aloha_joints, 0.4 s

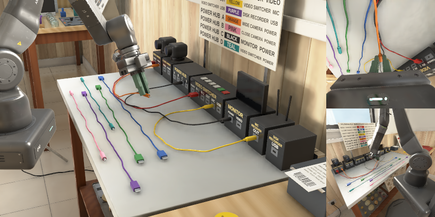R joints -40 37 113 -48 37 123, 469 158 75, 34 -31 -89, 67 74 0, 10. Torso joints 430. Camera 549 -1052 534, -1 92 -40, 100 1 0
[-0.704, 0.641, 1.964, -0.841, 0.651, 2.150, 0.09, 0.430]

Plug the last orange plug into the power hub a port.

[-0.779, 0.665, 1.908, -0.891, 0.584, 1.989, 0.00, 0.430]
